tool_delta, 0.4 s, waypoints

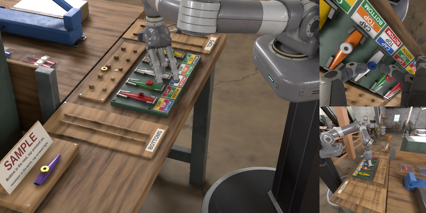R 0 951 1477, 5 99 -16, 32 -17 -93, 27, tips 0 -26 158, 30 116 164, 0 24 161, -30 117 163. Base. Camera 976, 0 60 80, 100 -1 0

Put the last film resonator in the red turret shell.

R491498471501503480476t500507497i500505496m500488494r500504496 B500500500
